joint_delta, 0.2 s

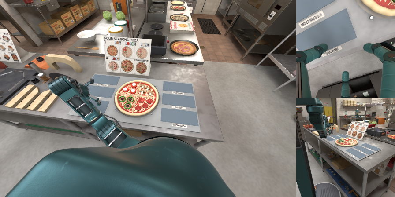R joints -76 44 98 -15 -104 -166, 232 494 133, 1 -1 -100, -60 -80 0, 90, tips 0 -53 152, 46 27 152, -46 27 152. Torso joints 626. Base. Head 25 55. Camera 95 32 650, 52 24 -82, 43 -90 0

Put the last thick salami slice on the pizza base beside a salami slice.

R495508481505512507501t500500500i500500500m500500500 B500500500
